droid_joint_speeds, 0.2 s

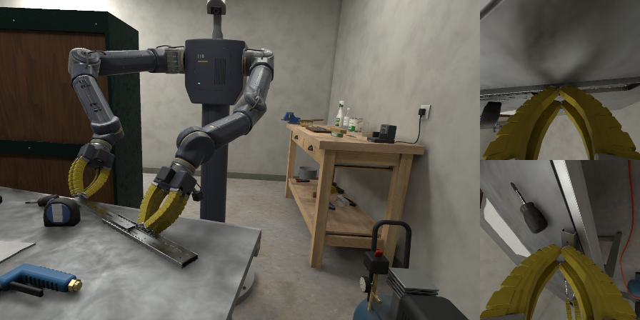R joints 81 29 -125 82 -162 46 -150, 755 -217 29, 64 2 -77, -65 55 -53, 0. L joints 59 3 -56 30 63 -43 6, 880 61 21, 58 -29 -76, 44 90 0, 0. Camera 1414 345 321, -97 -14 -21, -15 99 5

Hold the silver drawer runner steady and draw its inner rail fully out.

[0.00, 0.01, 0.00, 0.00, 0.00, -0.01, 0.00, 1.00, 0.01, -0.02, 0.01, -0.05, 0.02, 0.01, -0.05, 1.00]
